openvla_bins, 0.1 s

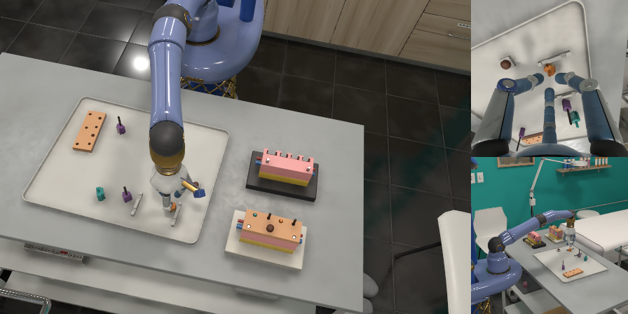R -169 102 1042, -11 55 83, -89 32 -33, 22, tips 0 -19 146, 17 9 147, -16 9 147. Base. Camera 1805, 9 -55 -83

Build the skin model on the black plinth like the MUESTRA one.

128 130 130 128 129 129 37 128 129 129 127 128 128 129 127 128 128 128 128
